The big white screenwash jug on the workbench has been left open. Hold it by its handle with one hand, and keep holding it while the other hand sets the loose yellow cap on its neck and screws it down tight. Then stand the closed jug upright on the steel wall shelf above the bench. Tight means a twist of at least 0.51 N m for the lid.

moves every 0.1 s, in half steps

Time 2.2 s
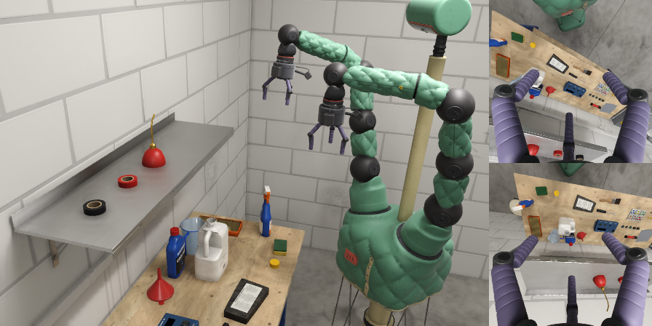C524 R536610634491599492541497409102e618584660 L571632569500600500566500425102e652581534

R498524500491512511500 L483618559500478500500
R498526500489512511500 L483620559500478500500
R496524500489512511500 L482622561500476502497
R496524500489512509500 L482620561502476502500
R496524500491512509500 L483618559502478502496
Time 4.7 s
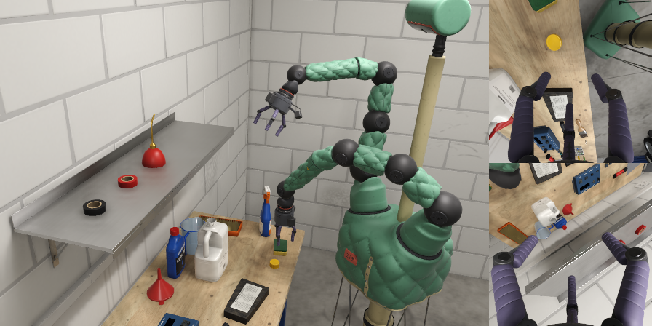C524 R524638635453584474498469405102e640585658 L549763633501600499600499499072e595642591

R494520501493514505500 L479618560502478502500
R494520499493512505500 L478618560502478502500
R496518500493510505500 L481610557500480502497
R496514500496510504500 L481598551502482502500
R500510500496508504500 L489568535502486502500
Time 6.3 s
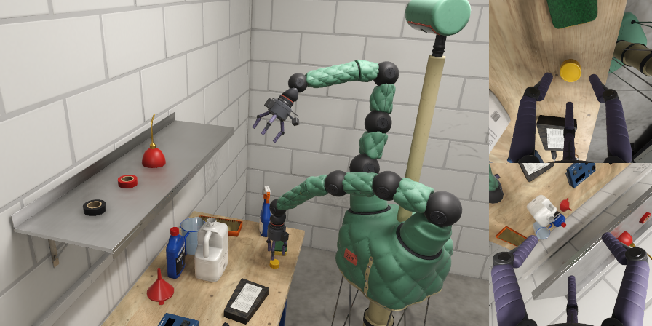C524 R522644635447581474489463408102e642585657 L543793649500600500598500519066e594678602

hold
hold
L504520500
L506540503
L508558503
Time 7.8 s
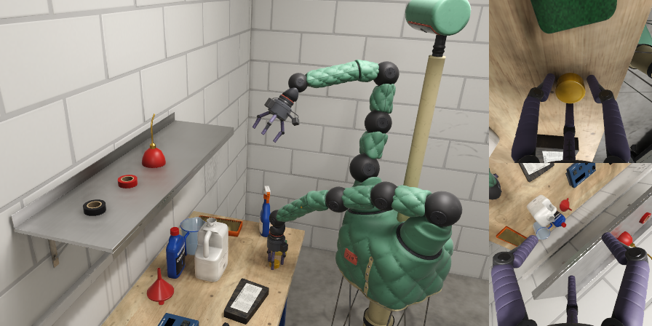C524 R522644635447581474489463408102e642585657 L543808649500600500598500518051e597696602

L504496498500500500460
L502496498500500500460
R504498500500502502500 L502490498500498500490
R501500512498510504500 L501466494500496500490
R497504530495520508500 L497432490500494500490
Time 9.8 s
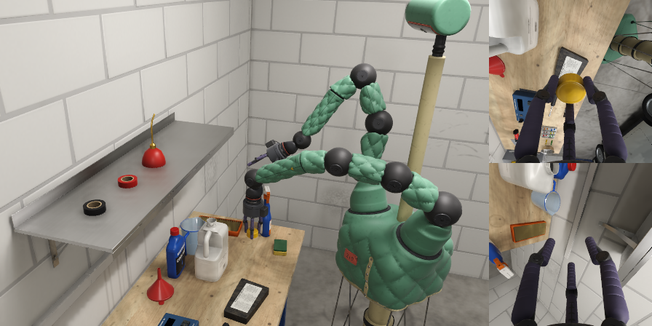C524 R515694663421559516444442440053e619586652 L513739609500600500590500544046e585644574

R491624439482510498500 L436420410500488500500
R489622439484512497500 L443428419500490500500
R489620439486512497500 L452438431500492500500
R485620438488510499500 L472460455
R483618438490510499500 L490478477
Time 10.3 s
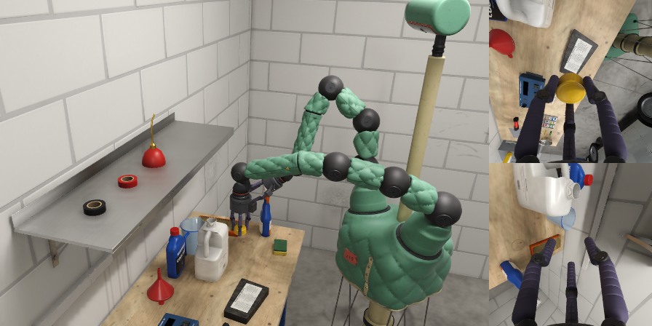C524 R511721650423562516439437452053e590599657 L501727595500600500587500550046e582645566

R478616436494510501500
R470612435498510504500 L504494498
R460608432501512510500
R452602431505512514500
R442596429506512521500
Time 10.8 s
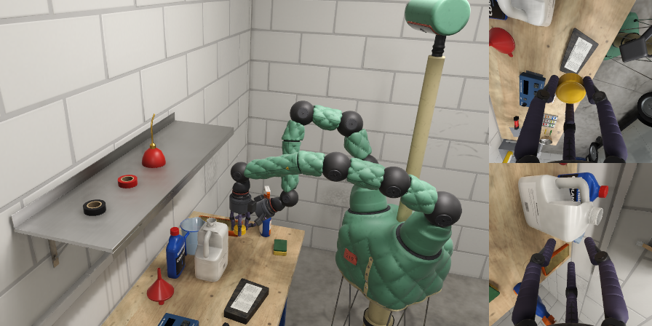C524 R503746636422558522438433458053e562624649 L501726594500600500587500550046e582645566

R434588428508512527500
R428578425507514533500
R425568423509516539500
R429556423508516543500
R434544428506516543500
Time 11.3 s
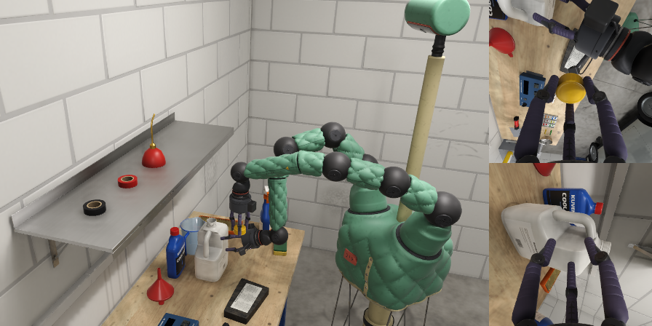C524 R487762621413535535452422460053e547655629 L501726594500600500587500550046e582644566

R445532437504514541500
R456522448505512535500
R473510467504508522500
R487500485501504512500
hold
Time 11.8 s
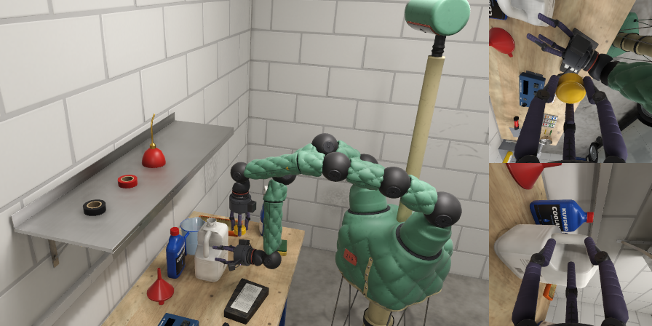C524 R479767612411517542465415460053e544674616 L501726594500600500587500550046e582644566

hold
hold
hold
hold
R502496498
R500496498 L506496499
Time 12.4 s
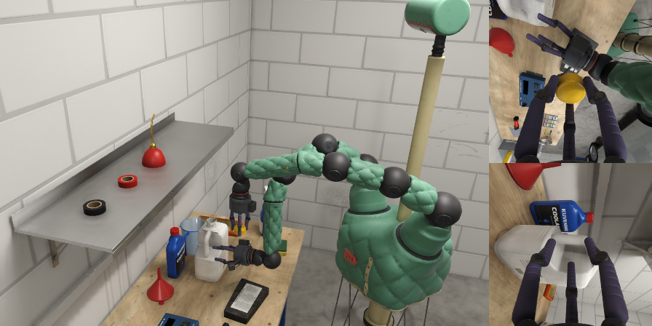C524 R479767612411517542465415461053e544674616 L501726594500600500587500550046e582644566

hold
hold
hold
R487498513500496500500
R472502524500492500500
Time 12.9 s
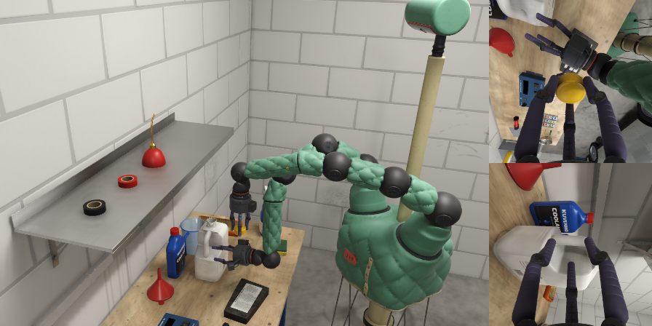C524 R478767612411517541465415461053e544674616 L501726594500600500587500550046e582644566

R459502530500492500500
R457504530500494500500 L504498498
R458504524500496500500
R458506520
R458504516
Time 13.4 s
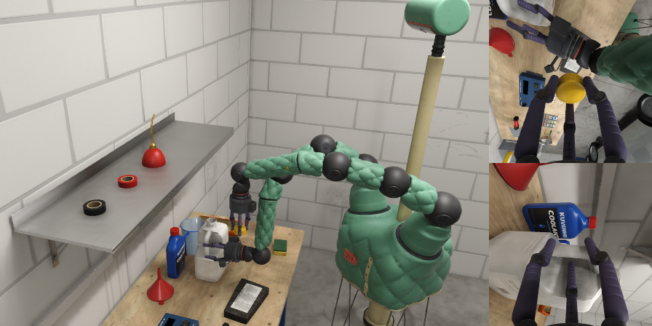C524 R468769619409517537467415459053e543676623 L501727594500600500587500550046e582644566

R463504515
R475500512
hold
hold
R502494498500500500460
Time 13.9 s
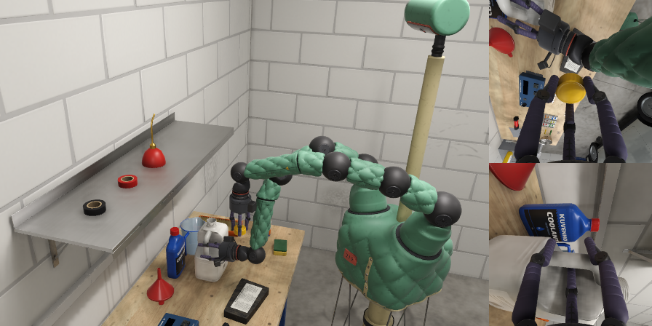C524 R463770621409517537467415459053e542678624 L501727594500600500587500550046e582644566

R502494498500500500460 L506496499
R502496498500500500460
hold
R504496500500500502460
R504496498500498500463
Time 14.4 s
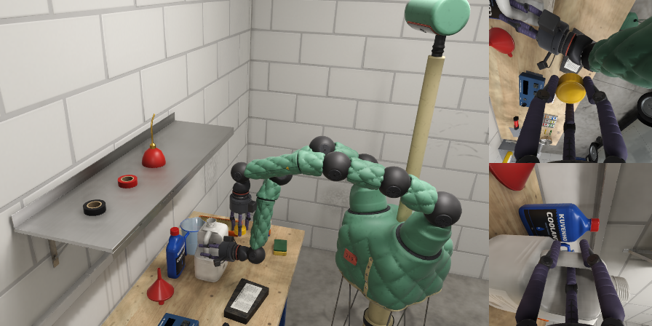C524 R463770621409517537467415459036e542678624 L501727594500600500587500550046e582644566

R504492498
R510474499500494500500
R520456502500490502500
R534444505500480502500
R547444508506470503500
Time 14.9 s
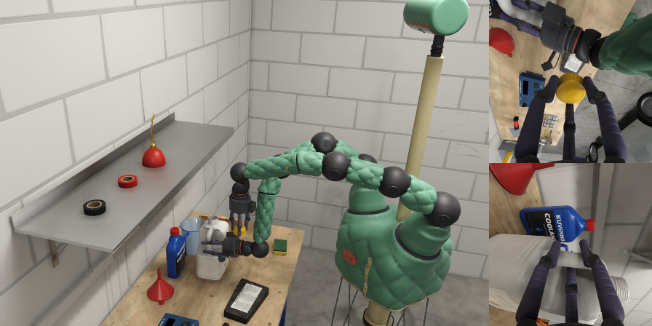C524 R467765621406519529470413460035e542673628 L501727594501600500587500550046e582644565

R561456510508462503500e510460571
R571472510508458503500
R573482511508454503500
R576486509508454503500
R578488509508452503500
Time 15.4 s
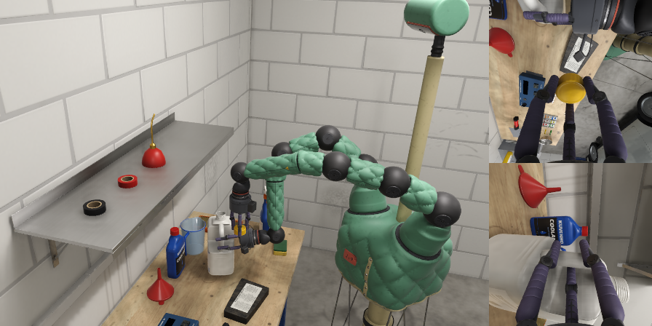C524 R480762623402518500484413453035e546667645 L501727594500600500587500550046e582644565

R579488509508452503500
R579488511508452503500
R579488511510454505500
R581488511508454505500
R581490511508452505500
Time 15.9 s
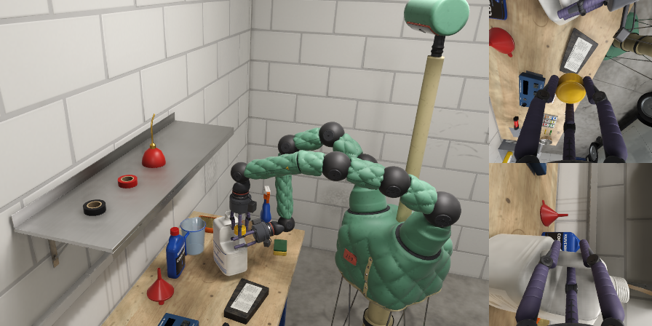C524 R499762625409518462503413451035e554666665 L501727594500600500587500550046e582644565

R581490511508452505500
R581490511507452507500
R581490513507452507500
R581490511507452507500
R583492514505452507500
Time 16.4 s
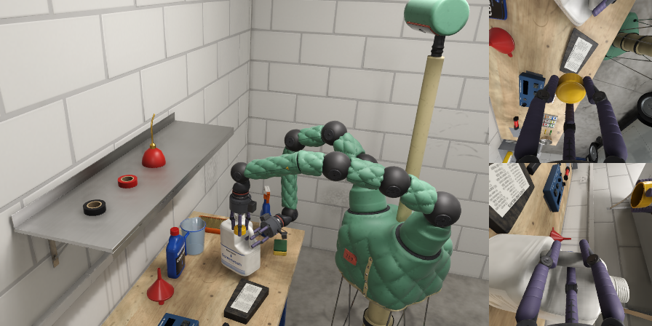C524 R516762627429518432521413456035e562664680 L501727594500600500587500550046e582644565

R583492514505454509500 L508496503
R583492514505454509500 L518502522
R581492513505454509500 L532506545500498502500
R577492513503456508500 L546512570
R569494512503462508500 L552514587
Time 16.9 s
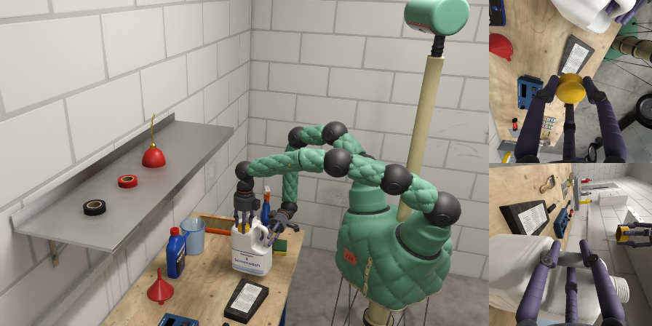C524 R533762630456518412535413465035e567664688 L506728603500600500586501550046e584642568

R557504509503468508500 L559518598
R544516506503474508500 L561520600
R532524503501482508500 L559518600
R520528500 L559520598
R512524501501496506500 L554516589
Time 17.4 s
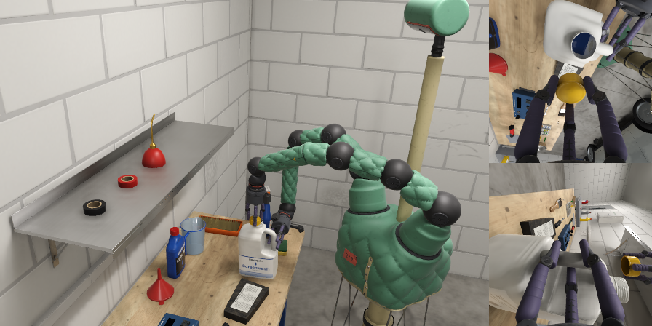C524 R540767631470517406540413471035e568669690 L518733625500600499586501550046e589641580

R506518501501498508500 L547512575
R504510500501500510500 L532506545
hold
hold
hold
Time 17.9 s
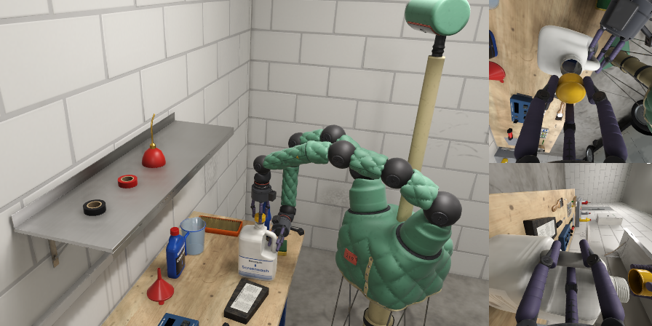C524 R541770631470517406544415470035e568672690 L522735632500600500586501550046e591642586

hold
hold
L504496500
hold
hold
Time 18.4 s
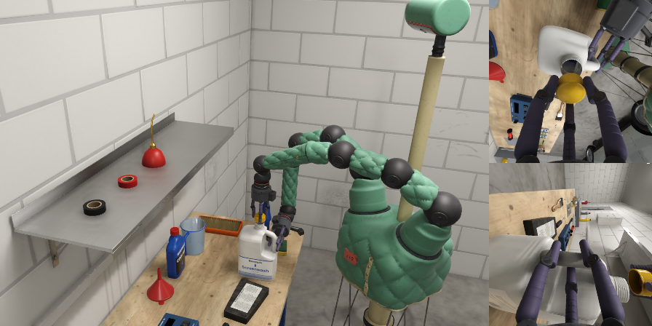C524 R540770631469517406544415470035e568672690 L522735632500600500586500550046e591642586

hold
hold
L504498500
L504500504
L505504509
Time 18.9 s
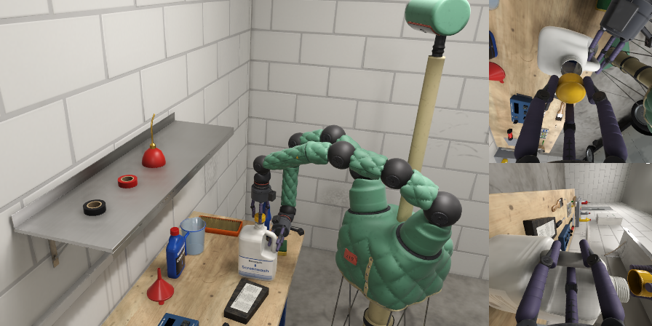C524 R540770631469517406544415470035e568672690 L522735633500600500586500550046e591643587

L505504510
L505506510
L503504510
L503506510
L503504510
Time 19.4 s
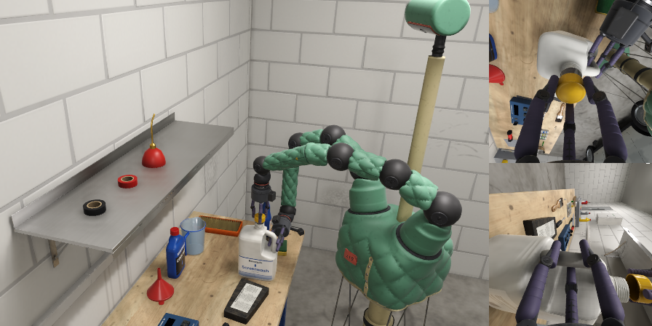C524 R540770631470517406544415471035e568672690 L522737636500600500586500550046e591645589

L505506509
L503506506
L504508504
L504510502
L504510500
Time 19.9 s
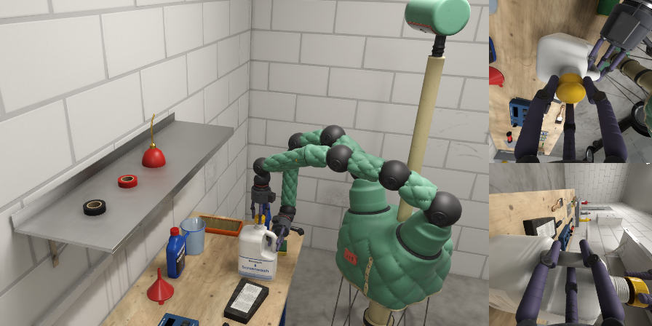C524 R540770631470517406544415471035e568672690 L522740637500600500586500550046e591647590

L504510498
L504510498
L504512498
L504512498
L504512498
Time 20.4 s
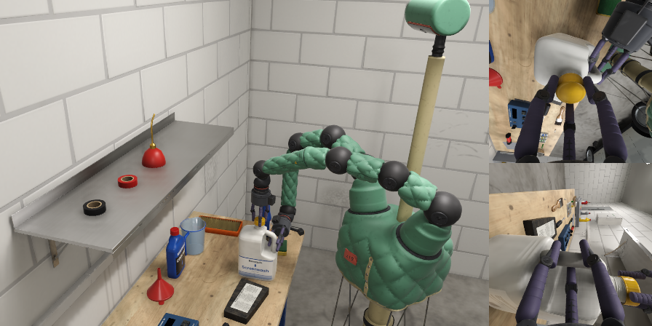C524 R540770631470517406544415471035e568672690 L522743637500600500586500550046e590649590

L504510498
L504510498
L502510498
L502510498
R504492500502500504500 L504496498
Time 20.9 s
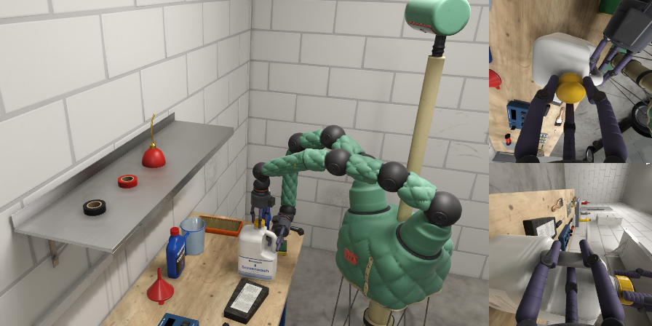C524 R540770631470517406544415471035e567672690 L522745637500600499586500550046e590651591

hold
hold
hold
hold
hold
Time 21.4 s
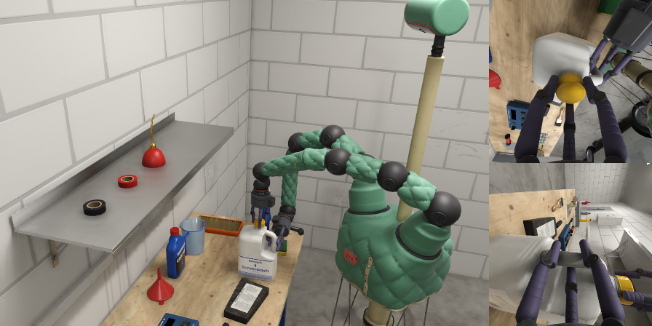C524 R541770631470517406544415470035e568672690 L522745637500600499586500550046e590651590

L504496498502526500500
R502494498500500504500 L504496498502558500500
L504498498502594500500
L504498498502616500500
L504498498502630500500
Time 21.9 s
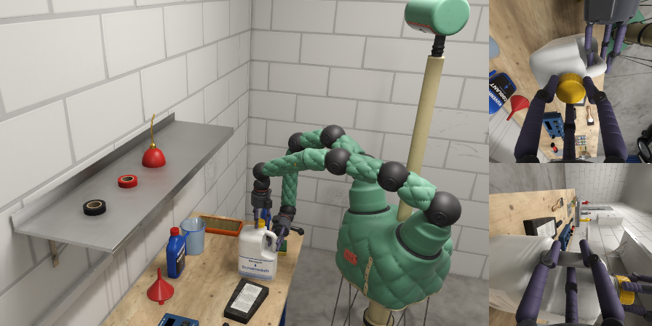C524 R541770631469517406544415470035e568672690 L522745637500600500600500497046e590650590

L504498498502634500500
L504498498502636498500
L504498498500638498500
R504494500 L504498498500638498500
L504498498500638498500
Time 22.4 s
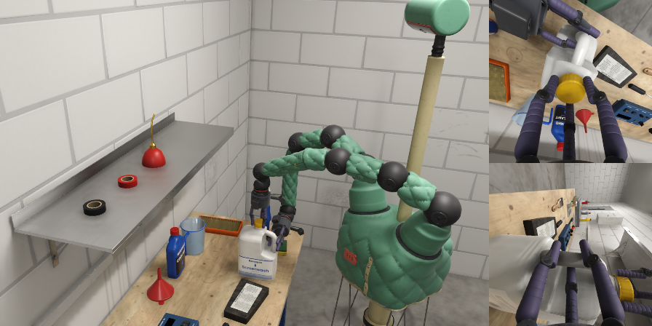C524 R540770631469517406543415470035e568672690 L522745637500600500549500413046e590650590

L504498498500636498500
L504498496498636498500
R504494498 L504498496498638498500
L504498496498638498500
L504498496498638498500
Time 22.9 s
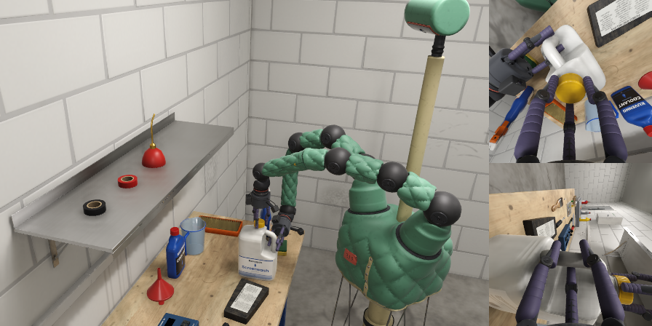C524 R540769631469517406543415470035e568672690 L522745637500600501452500413046e590650590

L504498496498638500500
L504498496496638500500
L504498496496636500500
L504498496496636500500
L504498496496636502500
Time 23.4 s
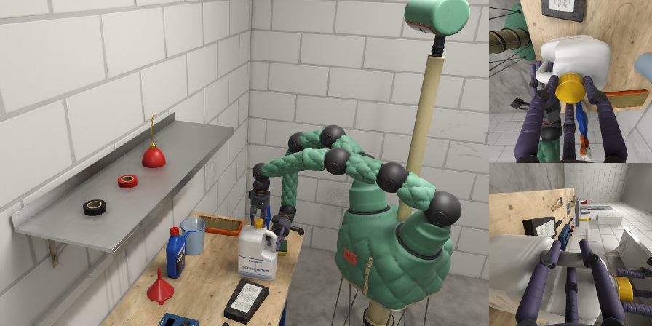C524 R540770631469517406543415471035e568672690 L522745637501600501400501496046e589650590

L504498496498632502500
L504498496498622502500
L502496496498606502500
L502496498498588502500
L502496498498568504500
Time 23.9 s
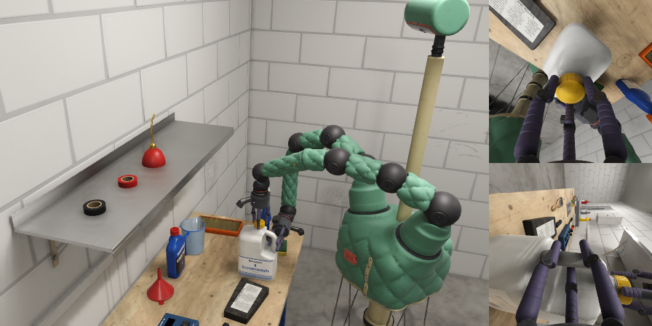C524 R540770631469517406543415470035e568672690 L522746637501600500428501569046e589650590

L504496498498552504500
L504496498498538504500
L504496496498528504500
L502496496
hold
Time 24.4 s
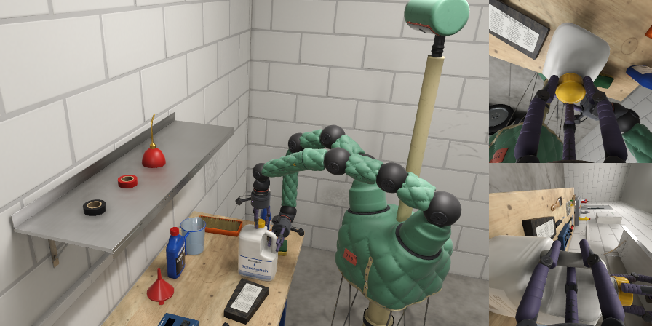C524 R540770630468516407544415471035e568672690 L523746637501600500443500582046e589650590

hold
L502496496498506504500
hold
hold
L504496498500500500500
